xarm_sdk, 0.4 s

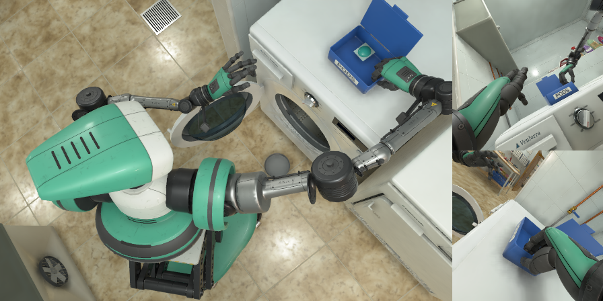R 503 -622 901, 25 19 -95, 66 69 31, 2, tips 15 35 124, 21 53 125, 4 52 126, -12 56 121, -27 55 109. L 480 -251 890, 39 -85 -35, -19 29 -94, 0, tips 56 -104 74, 27 -143 97, 4 -60 126, -13 -111 121, -40 -123 85. Camera 42 -378 1904, 20 17 -97, 13 -98 -15
right.set_servo_cartesian([502.5, -622.4, 901.0, 161.6, 2.8, 135.4])
right.set_gripper_position(22)
right.move_thumb(15.1, 35.3, 124.2)
right.move_index(21.3, 53.1, 124.7)
right.move_middle(4.2, 52.5, 126.0)
right.move_ring(-12.2, 55.6, 120.8)
right.move_little(-26.7, 55.2, 109.3)
left.set_servo_cartesian([480.4, -251.5, 889.9, -110.2, -2.4, -154.2])
left.set_gripper_position(0)
left.move_thumb(55.6, -103.7, 73.9)
left.move_index(26.7, -143.5, 96.7)
left.move_middle(3.7, -60.2, 125.8)
left.move_ring(-12.6, -111.3, 120.5)
left.move_little(-40.2, -123.0, 84.8)

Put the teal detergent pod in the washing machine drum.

right.set_servo_cartesian([502.6, -622.4, 900.9, 161.6, 2.7, 135.3])
right.set_gripper_position(208)
right.move_thumb(15.0, 23.3, 124.2)
right.move_index(21.3, 67.5, 124.7)
right.move_middle(4.2, 65.8, 125.0)
right.move_ring(-12.2, 67.3, 120.8)
right.move_little(-27.7, 70.5, 109.3)
left.set_servo_cartesian([480.6, -251.5, 889.9, -110.3, -2.4, -154.2])
left.move_index(26.8, -143.4, 96.8)
left.move_middle(3.5, -60.2, 126.6)
left.move_ring(-13.2, -110.5, 120.6)
left.move_little(-40.1, -122.6, 85.4)
